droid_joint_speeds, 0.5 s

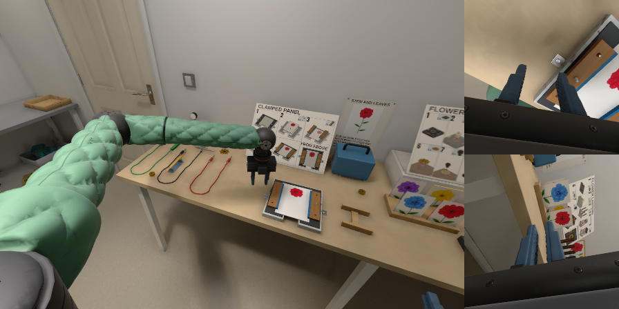R joints -31 32 0 130 131 17 -14, 557 -365 26, 100 6 -1, 1 0 100, 12. L joints 82 46 -94 107 81 -82 -93, 740 192 89, 0 0 -100, 43 -90 0, 44. Torso joints 708. Base. Head 25 35. Camera 139 37 664, 74 35 -58, 42 -91 0

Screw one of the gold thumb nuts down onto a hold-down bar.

[0.00, 0.00, 0.00, 0.00, 0.00, 0.00, 0.00, 0.89, -0.02, 0.45, 0.01, 0.06, 0.01, 0.05, 0.07, 0.60, -0.001, 0.000, 0.000, 0.000, 0.00, 0.00]
